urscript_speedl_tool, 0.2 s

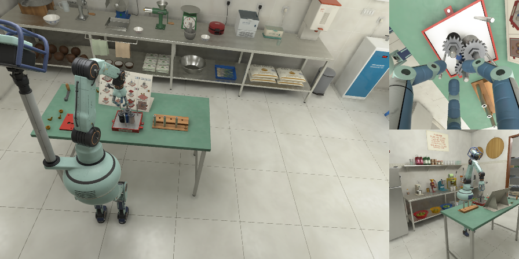R -390 1226 1346, -1 100 0, 83 1 55, 27, tips 0 -21 146, 19 11 146, -19 11 145. Base. Camera 1437, 8 73 68, 99 -11 0

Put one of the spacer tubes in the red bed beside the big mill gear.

speedl(in_tool([-0.084, 0.127, -0.071, -0.02, 0.02, -0.04]), a=5)
rq_move(203)
set_thumb([0.000, 0.000, 0.000])
set_index([0.000, 0.000, 0.000])
set_middle([0.000, 0.000, 0.000])
set_base([0.000, 0.000, 0.00])
